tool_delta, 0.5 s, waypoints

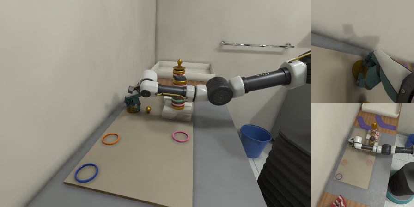R -117 427 757, 0 100 0, -79 0 62, 15, tips 17 25 106, 18 65 107, 6 43 73, -10 40 65, -21 39 58. Base. Camera 438, 1 45 89, 100 -2 0

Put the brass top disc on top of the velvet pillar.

R501499472501500497485t501509496i502489495m500500494r500500494l501500496 B500500500
